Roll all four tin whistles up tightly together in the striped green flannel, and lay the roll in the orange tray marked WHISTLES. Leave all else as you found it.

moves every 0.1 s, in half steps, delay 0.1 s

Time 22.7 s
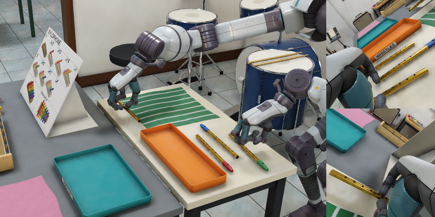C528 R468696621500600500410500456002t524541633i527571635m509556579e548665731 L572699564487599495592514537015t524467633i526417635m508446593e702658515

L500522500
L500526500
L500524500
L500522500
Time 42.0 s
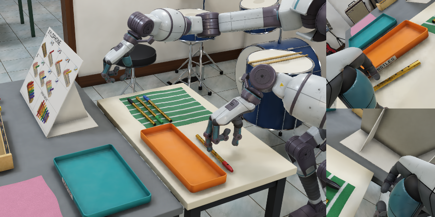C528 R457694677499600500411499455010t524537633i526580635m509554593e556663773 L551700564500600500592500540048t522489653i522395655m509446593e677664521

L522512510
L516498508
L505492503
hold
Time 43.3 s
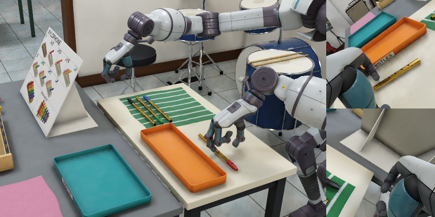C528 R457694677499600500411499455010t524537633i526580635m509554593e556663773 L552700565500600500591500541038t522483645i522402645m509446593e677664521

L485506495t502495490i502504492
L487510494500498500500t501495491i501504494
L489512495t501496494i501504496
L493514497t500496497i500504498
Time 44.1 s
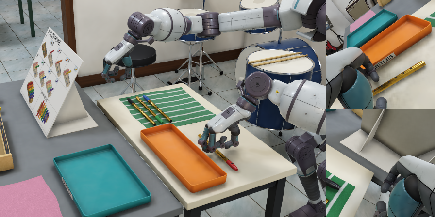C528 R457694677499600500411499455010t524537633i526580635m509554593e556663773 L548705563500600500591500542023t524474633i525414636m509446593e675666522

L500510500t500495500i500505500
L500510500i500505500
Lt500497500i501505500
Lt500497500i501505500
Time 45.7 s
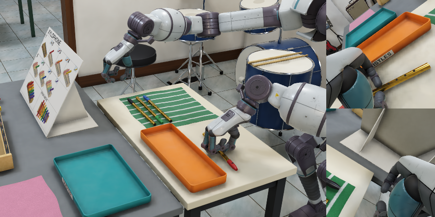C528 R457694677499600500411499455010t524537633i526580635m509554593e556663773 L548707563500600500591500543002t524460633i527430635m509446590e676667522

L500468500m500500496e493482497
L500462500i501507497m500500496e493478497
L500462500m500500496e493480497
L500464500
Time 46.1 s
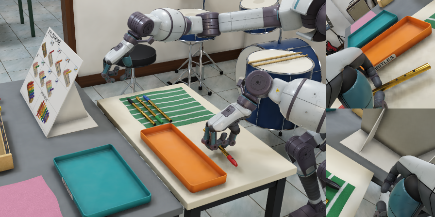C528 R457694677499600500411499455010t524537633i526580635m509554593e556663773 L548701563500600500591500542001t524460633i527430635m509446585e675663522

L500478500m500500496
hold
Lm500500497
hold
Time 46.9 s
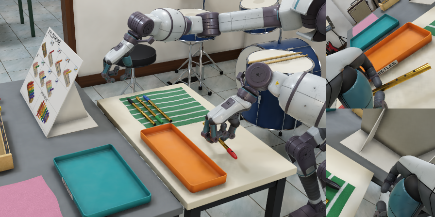C528 R457694677499600500411499455010t524537633i526580635m509554593e556663773 L547697565499600500590501543001t524460633i527431635m509445579e673663522

L454500587495498506500e426514533
L445500600494496508500e413514543
L444498604494496508500e410514548
L444498606496496509500e410516554
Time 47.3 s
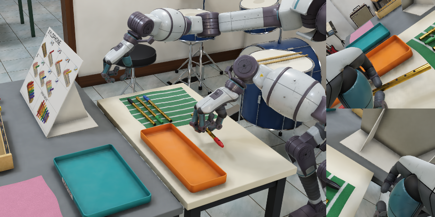C528 R457694677499600500411499455010t524537633i526580635m509554593e556663773 L537697583494600497589506545001t524460633i527431635m509445579e659665528

L445498605496496509500e411514560
L445500605496496509500e413514565
L443500604495498511500e414510568
L445502605495498511500e417508571
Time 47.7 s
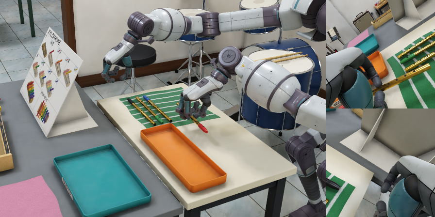C528 R457694677499600500411499455010t524537633i526580635m509554593e556663773 L524697607488599493587514547001t524460633i527431635m509445579e637669544

L443500604496496509500e419506576
L445498605496496509500e423504583
L445498605495498511500e426504584
L447500601495498511500e432502585
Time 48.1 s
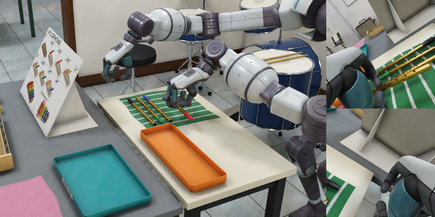C528 R457694677499600500411499455010t524537633i526580635m509554593e556663773 L514697625483598490585520549001t524460633i527431635m509445579e624670556

L450506591496498509500e440502582
L463520562497498505500e462506560
L479538530498498504500e487518532
L490542506e501520512
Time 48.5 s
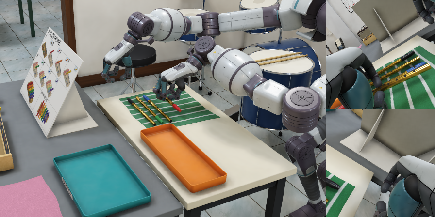C528 R457694677499600500411499455010t524537633i526580635m509554593e556663773 L505700642479597487583525549001t524460633i527431635m509445579e612671573

L496536498
L499520497
hold
hold
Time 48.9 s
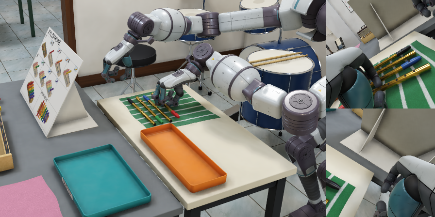C528 R457694677499600500411499455010t524537633i526580635m509554593e556663773 L504705641478597487583526549001t524460633i527431635m509445579e613674573

hold
L500498500t501495498i501505498m500499500
L500496500t500498499i500502499
Lt500501500i500499500m500501500
L500496500m500501500
L500496500t500501500i500499500
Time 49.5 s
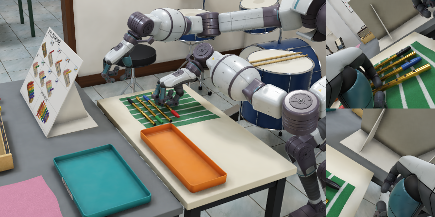C528 R457694677499600500411499455010t524537633i526580635m509554593e556663773 L504704641478597487583526549003t524461633i527429635m509445579e613673573

R502500496 L500492500t500501500
R505502480 L500482500t500503500i499497500
R510506460 L498470495t501506501i499491499m500500504
R519510434 L491464472502502496500t500504500m500500507
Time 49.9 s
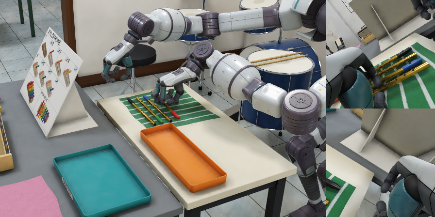C528 R458695674499600500411499455010t524537633i526580635m509554593e556664771 L504702641478597487583526549006t524463633i527427635m509445579e612672573

R525516416e485508453 L483470443504502491500t500501500i499494500m500499509e508472469
R521526424 L475482413506504487500t500498500m500500508e519474456
R514536447 L472496398510504485500t500497500i500500501m500500507e523480456
R507538477 L467502389510504483500e524484458
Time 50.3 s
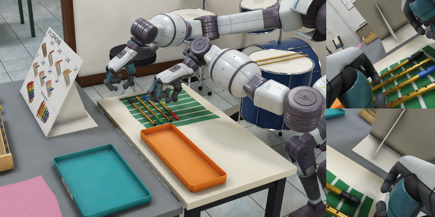C528 R462699660499600500411499455010t524537633i526580635m509554593e553666762 L501697629484598490586519548012t524465634i526420635m509445589e615667566

R502536492 L466500391510504485500e519482465
R499532502 L468502391510504485500e517482470
R499528502 L472506398509504486500m500500501e511484477
R500516500 L476516420507504490500
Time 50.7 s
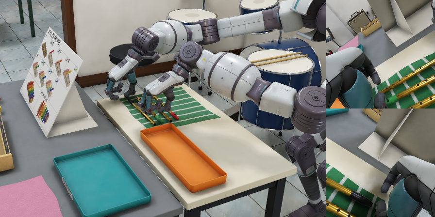C528 R462706658499600500411499455010t524537633i526580635m509554593e554669762 L495698607496600498588505547010t524463634i526420636m509446592e618663560

L486530451503502493500
L493536479
L496534494
L500530500
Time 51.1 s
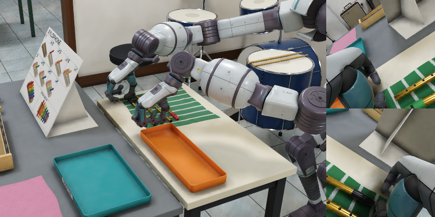C528 R462707658499600500411499455010t524537633i526580635m509554593e554669762 L492703598501600500589499546010t524463634i526420636m509446593e619665560

L500526500
Rt501499500i500500501 L500518500
hold
hold
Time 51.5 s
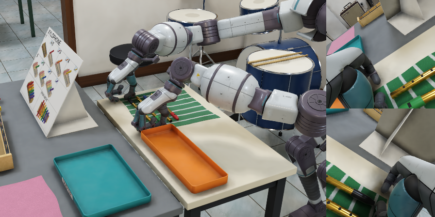C528 R462707658499600500411499455010t524537633i526580635m509554593e554669762 L492707598500600500589500546009t524463633i526421635m509446593e620667560

R502504501t500503500i500497500 L502506501t500497500i500503501
R504504502t500505500i501495500 L504506502t500496500i500504501
R505504503 L505506503t500496500i500505501
R505504503i501496500 L507506503t500497500i501505501
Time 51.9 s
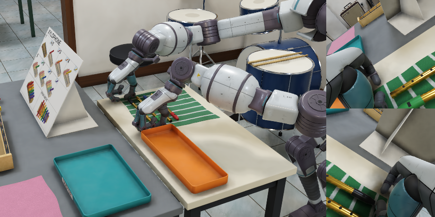C528 R463707658499600500411499455006t525539633i527576635m509554593e554669762 L492707598500600500589500546005t524460633i526423635m509446593e620667560

R505504503t499502500i500496500 Lt500497500i501505500
R505502503i500496500 L505506503i501505500
R504502502t500502500i500496501 L505506504t500497500i500505501
R504502502t500503500i500496501 L505506503t500497500i500504501
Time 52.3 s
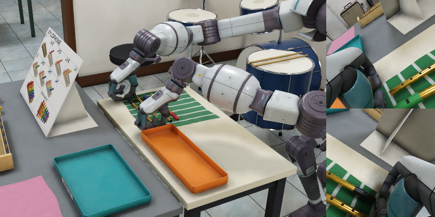C528 R464707659499600500411499455000t524542633i527572635m509554593e555669763 L494707599500600500589500546000t524457633i528430635m509446593e621668559

R505502503t500504500i500496500 L505506503t500497500i500504501
R505502503t500504500i501495500 L505504503t500496500i501504500
R504494502t500504500i501496500 L505496503t500496500i501504500
R504482502t500504500i500496500 L507486503t500496500i501504500
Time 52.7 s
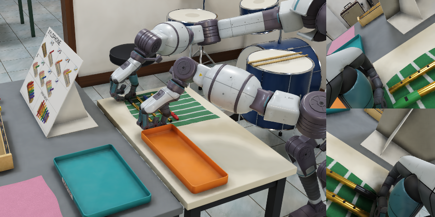C528 R465707659499600500411499455000t524546633i528566635m509554593e555669764 L494707599500600500589500546000t524453633i528434635m509446593e621668559

R511474505t500504500i500496499 L512476508t500495500i500504499e502486492
R520472510t500505500 L519472511t500495497i500504497m500500499e506484487
R524474514t501504498i501495498 L524472514t502486492i502513491m500500496
R524478514t502513492i503487492m500500497 L527478513t504478486i505520485
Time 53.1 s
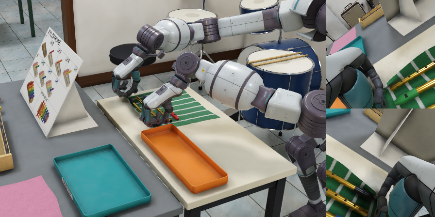C528 R468701661499600500411499455000t524548634i528566636m509554593e556667768 L498702601500600500589500546000t524452634i528435636m509445592e622666557

R516486508t504521487i505480486m500499496 L516488508t504477485i505522484m500500496
Rt504523485i505478484 Lm500500496
Rm500500496 Lm500500496
R498502499501500498500m500500496 L500500500i505521485m500500496
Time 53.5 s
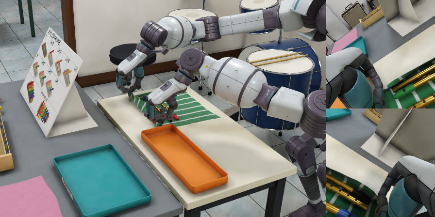C528 R470699662499600500411499455000t524549633i528564636m509554589e556667770 L500700602500600500589500546000t523451633i528436635m509445586e623665556

Rm500500496 Lm500500496
Rm500500496 Lm500500496
Rm500500496 Lm500500496
Rm500500496 Lm500500496
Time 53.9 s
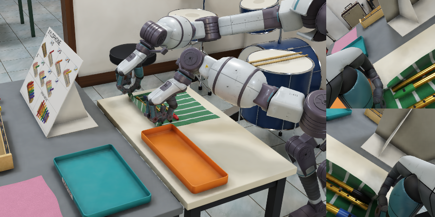C528 R470699662500600500411500455000t524549633i528564636m509554583e556667769 L500700602500600500589500546000t523451633i528436635m509445582e623665556

Rm500500496 Lm500499497
Rm500501497
hold
Rm500502499
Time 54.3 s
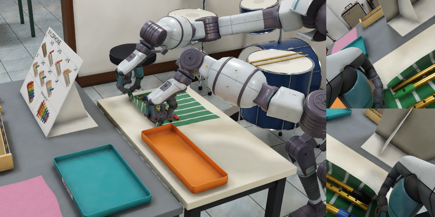C528 R470699662500600500411500455000t524549633i528564636m509555579e556667769 L500700602500600500589500546000t523451633i528436635m509444579e623665556

R504500502 L502500501
R515498510 L514498509
R528498516 L525498517
R537496520 L535496524
R540498519 L539496525
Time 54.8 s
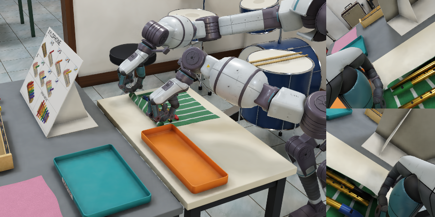C528 R474699664499600500411500455000t524549633i528564636m509556579e558667774 L504700604500600500589500546000t523451633i528436635m509444579e624667554

R541500522 L542500524e513502486
R541504520 L541504522
R539502521e516492536 L541504520
R538504518 L539504521
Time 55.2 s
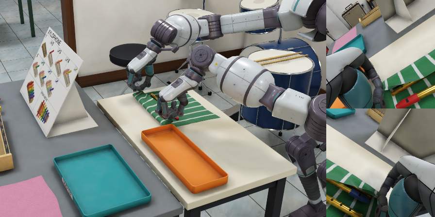C528 R482699668499600500411499455000t524549633i528564636m509556579e561667781 L512700609500600500589501546000t523451633i528436635m509444579e627668552

R533506518 L535508519
R531512515 L531512515
R523514513 L523514511
R520516510 L520516510
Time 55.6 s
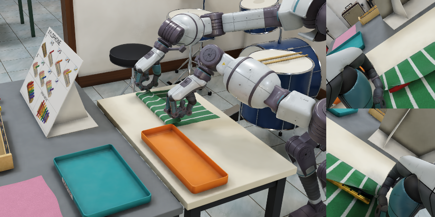C528 R488700672499600500411499455000t524549633i528564636m509556579e564666786 L518701612500600500589500546000t523451633i528436635m509444579e629670551

R514518507 L514518509
R509518504 L509518504
R504510502 L504510502
L502504501
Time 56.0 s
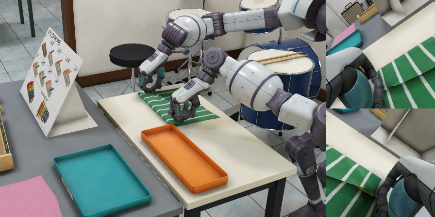C528 R492704673499600500411499455000t524549633i528564636m509556579e566667788 L521704614500600500589500546000t523451633i528436635m509444579e631672550

hold
hold
R500502500
Rt504522487i505480485 Lt505478486
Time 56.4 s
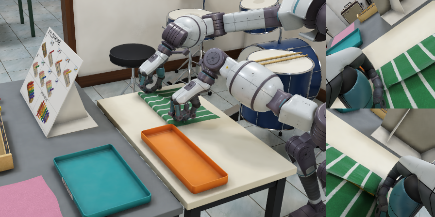C528 R492704673500600500411500455000t524549633i528564636m509556579e566667788 L522705614500600500589500546000t523451633i528436635m509444579e631672550

R500498500t503513491i503488490m500499504 L500496500t503487491i503512491m500501504
R500494500t501498497i500504497m500500507 L500494500t502502497i500496497m500502509
R500490500t500488500i498514499m500498510 L500492500t501511500i498486500m500500510
R500486500t500487501i498516501m500499510 L500486500t501513501i498484501m500500509
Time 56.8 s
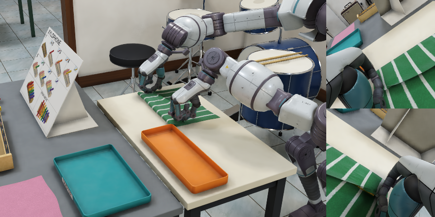C528 R492704673500600500411500455000t524548632i528566633m509555584e566667788 L521704614500600500589500546000t524452631i528434633m509446585e631672550

R500468500 L500470500i498487502m500500506e495480496
R509456504t500496501i499505501m500500504 L509458504t500504501i499495501
R542464518i500500501 L541466517
R577484533i500499500e529478556 L576484532i500501500
